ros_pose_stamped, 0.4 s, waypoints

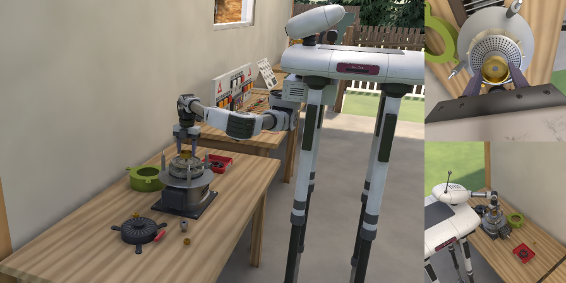R 623 136 242, 1 0 -100, -100 -1 -1, 56. Base. Camera -17 1576 850, 32 -89 -33, -94 -35 3
pose: {position: {x: 0.6233, y: 0.1363, z: 0.2423}, orientation: {x: -0.710, y: 0.704, z: -0.002, w: 0.002}}
gripper: {position: 0.0564}
base: {forward: 0.0000, left: 0.0000, turn_left: 0.000}

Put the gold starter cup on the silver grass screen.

pose: {position: {x: 0.6233, y: 0.1363, z: 0.2322}, orientation: {x: -0.710, y: 0.704, z: -0.002, w: 0.002}}
gripper: {position: 0.0444}
